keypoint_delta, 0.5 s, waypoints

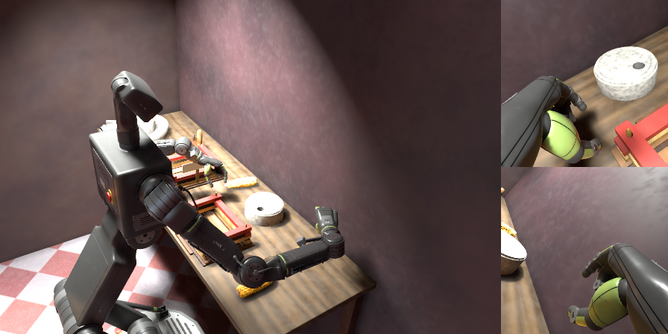R 299 995 1216, 6 73 68, -7 -68 73, 30, tips 15 16 124, 15 78 126, 6 43 74, -10 41 66, -22 39 60. L -92 1057 1533, 26 92 -28, -91 14 -39, 30, tips 15 -16 125, 15 -78 125, 6 -44 74, -10 -40 66, -21 -39 59. Base. Camera 1175, 3 53 84, 100 -5 0

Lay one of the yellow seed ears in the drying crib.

R500500500500503496500497503t500500500i500500500m500500500r500500500l500500500 L526511517546505554504498589t500500500i500500500m500500500r500500500l501501499 B500500500
